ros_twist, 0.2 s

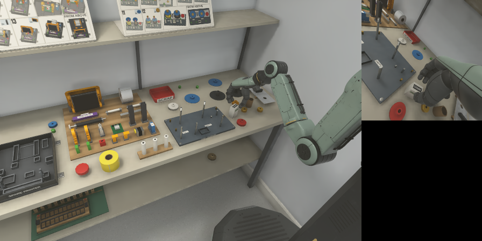R 529 95 92, 0 0 -100, 87 49 0, 39, tips 19 27 149, 31 85 150, 8 85 150, -13 48 80. Base. Camera -263 606 747, 72 -21 -67, -23 -97 6

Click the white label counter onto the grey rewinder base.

twist: {linear: {x: 0.000, y: -0.001, z: -0.066}, angular: {x: 0.01, y: 0.00, z: 0.09}}
gripper: {position: 0.040}
thumb: {thumb_x: 0.000, thumb_y: 0.000, thumb_z: 0.000}
index: {index_x: 0.000, index_y: 0.000, index_z: 0.000}
middle: {middle_x: 0.000, middle_y: 0.000, middle_z: 0.000}
ring: {ring_x: 0.000, ring_y: 0.000, ring_z: 0.000}
cmd_vel: {linear: {x: 0.000, y: 0.000}, angular: {z: 0.00}}
